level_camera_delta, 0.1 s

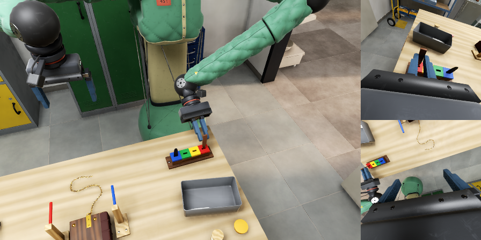R -289 454 480, 0 100 0, -98 0 -21, 110. L 83 706 552, 30 42 -85, -94 -1 -33, 14. Camera 798, 0 74 67, 100 0 0

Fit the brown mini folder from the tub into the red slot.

R500500500500500500500 L500502500500501500486
